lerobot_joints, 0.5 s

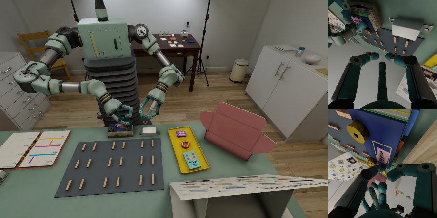R joints 75 23 -100 110 50 -58 -28, 523 64 57, 47 53 -70, -82 56 -12, 10, tips 0 1 146, 16 10 109, -16 10 109. L joints 31 36 -20 112 87 -85 -11, 560 160 119, 52 -60 -60, -7 67 -74, 18, tips 0 17 146, 15 -9 146, -15 -9 147. Torso joints 352. Base. Camera 1114 117 627, -75 18 -64, 23 97 1
{"right_j1.pos": 75.4, "right_j2.pos": 23.5, "right_j3.pos": -99.5, "right_j4.pos": 109.8, "right_j5.pos": 50.0, "right_j6.pos": -57.5, "right_j7.pos": -27.7, "right_grip.pos": 7, "right_thumb_x.pos": 0.0, "right_thumb_y.pos": 0.6, "right_thumb_z.pos": 146.3, "right_index_x.pos": 16.3, "right_index_y.pos": 9.8, "right_index_z.pos": 108.6, "right_middle_x.pos": -16.1, "right_middle_y.pos": 9.8, "right_middle_z.pos": 108.6, "left_j1.pos": 31.2, "left_j2.pos": 35.8, "left_j3.pos": -20.4, "left_j4.pos": 111.8, "left_j5.pos": 87.2, "left_j6.pos": -84.7, "left_j7.pos": -10.8, "left_grip.pos": 13, "left_thumb_x.pos": 0.0, "left_thumb_y.pos": 17.0, "left_thumb_z.pos": 146.2, "left_index_x.pos": 14.5, "left_index_y.pos": -8.5, "left_index_z.pos": 146.3, "left_middle_x.pos": -14.7, "left_middle_y.pos": -8.6, "left_middle_z.pos": 146.6, "t1.pos": 352.5, "forward.pos": 0.0, "left.pos": 0.0, "turn_left.pos": 0.0}

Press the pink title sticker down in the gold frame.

{"right_j1.pos": 75.3, "right_j2.pos": 24.4, "right_j3.pos": -99.7, "right_j4.pos": 110.5, "right_j5.pos": 49.9, "right_j6.pos": -57.4, "right_j7.pos": -27.8, "right_grip.pos": 7, "right_thumb_x.pos": 0.0, "right_thumb_y.pos": -0.1, "right_thumb_z.pos": 146.7, "right_index_x.pos": 16.5, "right_index_y.pos": 9.4, "right_index_z.pos": 108.9, "right_middle_x.pos": -16.8, "right_middle_y.pos": 9.8, "right_middle_z.pos": 108.1, "left_j1.pos": 31.2, "left_j2.pos": 35.7, "left_j3.pos": -20.4, "left_j4.pos": 111.8, "left_j5.pos": 87.2, "left_j6.pos": -84.8, "left_j7.pos": -10.8, "left_grip.pos": 12, "left_thumb_x.pos": 0.0, "left_thumb_y.pos": 17.1, "left_thumb_z.pos": 146.2, "left_index_x.pos": 14.9, "left_index_y.pos": -7.8, "left_index_z.pos": 146.3, "left_middle_x.pos": -14.1, "left_middle_y.pos": -8.1, "left_middle_z.pos": 146.9, "t1.pos": 352.4, "forward.pos": 0.0, "left.pos": 0.1, "turn_left.pos": 0.0}
